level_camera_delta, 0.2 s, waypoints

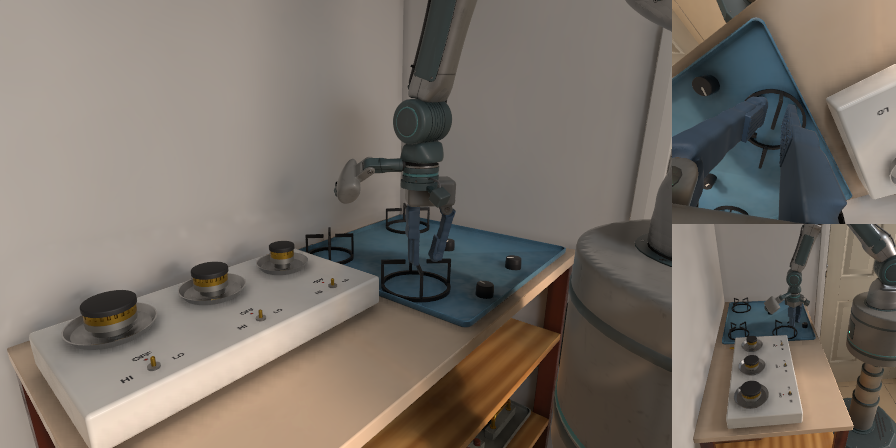R 146 293 763, 0 100 1, -100 0 0, 22. Base. Camera 387, -1 28 96, 100 3 0

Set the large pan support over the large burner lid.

R502521500500501500500 B500500500
